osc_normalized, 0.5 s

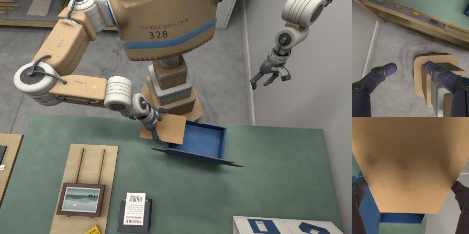R 413 -156 117, 16 29 -94, -88 48 0, 120, tips 0 -69 147, 0 68 148. L 388 294 177, 21 -3 -98, -1 -100 3, 39, tips 0 28 146, 0 -28 146. Base. Camera 594 -162 824, -28 10 -96, 32 95 1

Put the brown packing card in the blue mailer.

[0.403, 0.629, -0.024, -0.003, 0.007, -0.037, -0.67, 0.000, 0.000, 0.000, 0.000, 0.000, 0.000, 0.001, 0.007, -0.002, -0.003, 0.001, 0.000, 0.38, 0.000, 0.000, 0.000, 0.000, 0.000, 0.000, 0.000, 0.000, 0.000]
